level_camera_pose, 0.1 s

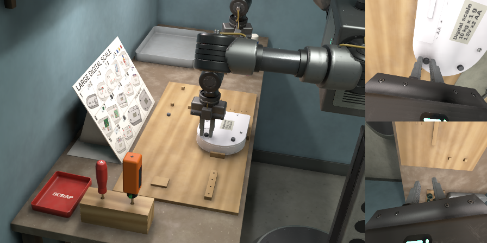R 238 736 1700, -1 99 14, -99 0 -12, 30. L 124 863 1308, 0 100 0, 97 0 -24, 20. Base. Camera 936, 3 53 85, 100 -5 0
R560684675499599514401500488030 L531716577500600500597500476020 B500500500

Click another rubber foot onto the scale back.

R559686672499599513401500489023 L531714577500600500597500476020
